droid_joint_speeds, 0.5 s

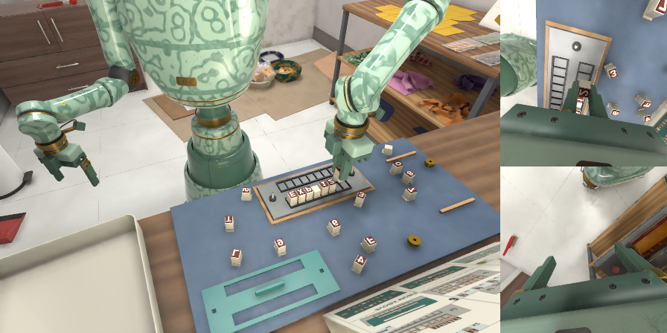R joints 6 -1 12 101 134 127 123, 365 -303 2, 0 0 -100, 0 100 0, 110. L joints 51 85 -86 117 -132 67 143, 296 425 84, 0 0 -100, 84 54 0, 19. Torso joints 375. Base. Camera 829 348 585, -70 -19 -69, -22 97 -5

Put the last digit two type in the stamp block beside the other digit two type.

[0.00, 0.00, 0.00, 0.00, 0.00, 0.00, 0.00, 0.00, -0.09, -0.12, -0.04, -0.13, -0.05, -0.13, 0.08, 0.89, 0.000, 0.000, 0.000, 0.000]
